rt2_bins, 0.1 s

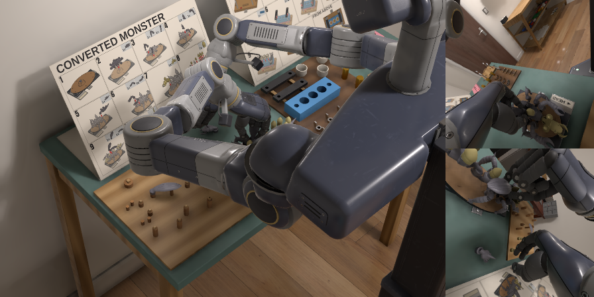R 595 -24 70, 36 40 -84, -79 61 -4, 12, tips 15 33 124, 24 61 125, 6 60 125, -10 40 66, -21 40 59. L 447 -88 79, 4 -4 -100, 52 86 -1, 5, tips 15 -32 124, 16 -60 126, 6 -45 63, -10 -43 56, -22 -41 51. Base. Camera -402 787 1345, 50 -46 -73, -66 -75 1

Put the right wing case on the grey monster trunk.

0 128 128 128 128 128 128 223 128 128 128 128 128 128 128 128 128 128 128 128 128 128 128 128 128 128 128 128 128 221 128 129 128 128 124 127 128 128 130 128 129 130 127 128 129 128 128 128
